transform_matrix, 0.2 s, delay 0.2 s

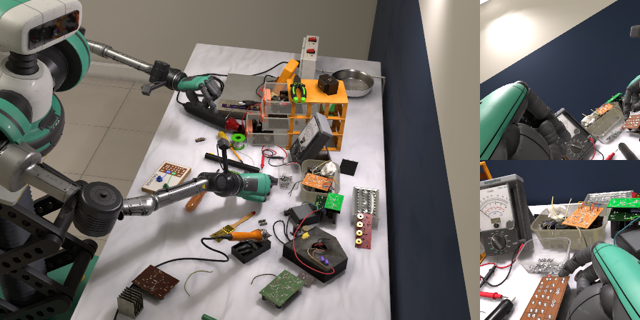R 671 124 29, 3 76 -65, 100 2 7, 42, tips 15 8 124, 15 84 126, 6 45 63, -10 42 56, -22 42 51. L 509 300 139, 70 -33 -63, -57 27 -77, 0, tips 21 -45 80, 17 -48 124, 6 -43 74, -10 -40 66, -22 -38 60. Base. Camera 787 -1329 1181, -10 80 -59, 99 15 4
right matrix: -0.060 0.998 0.031 0.671 0.652 0.015 0.758 0.124 0.756 0.066 -0.651 0.029; gripper: 0.042; thumb: 0.015 0.008 0.124; index: 0.015 0.084 0.126; middle: 0.006 0.045 0.063; ring: -0.010 0.042 0.056; little: -0.022 0.042 0.051
left matrix: -0.423 -0.575 0.701 0.509 -0.906 0.267 -0.328 0.300 0.002 -0.774 -0.634 0.139; gripper: 0.000; thumb: 0.021 -0.045 0.080; index: 0.017 -0.048 0.124; middle: 0.006 -0.043 0.074; ring: -0.010 -0.040 0.066; little: -0.022 -0.038 0.060
base: 0.000 0.000 0.000

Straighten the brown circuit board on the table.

right matrix: -0.053 0.998 0.025 0.671 0.649 0.015 0.760 0.124 0.759 0.057 -0.649 0.028; gripper: 0.027; thumb: 0.016 0.016 0.124; index: 0.016 0.075 0.125; middle: 0.006 0.044 0.063; ring: -0.010 0.042 0.057; little: -0.021 0.041 0.052
left index: 0.017 -0.047 0.125; middle: 0.006 -0.043 0.075
